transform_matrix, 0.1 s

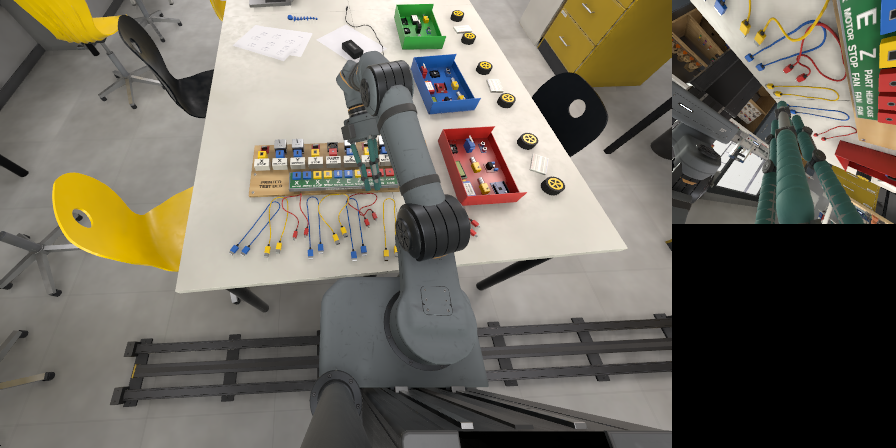R 467 54 123, -73 -23 -65, 61 21 -76, 25. Base. Head 0 63. Camera 3 169 779, 45 0 -89, 0 -100 0
matrix: -0.311 0.611 -0.728 0.467 0.950 0.209 -0.230 0.054 0.012 -0.764 -0.645 0.123; gripper: 0.025
base: 0.000 0.000 0.000
head: -0.001 1.101

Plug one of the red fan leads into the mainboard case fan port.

matrix: -0.311 0.611 -0.728 0.467 0.950 0.209 -0.230 0.054 0.012 -0.763 -0.646 0.100
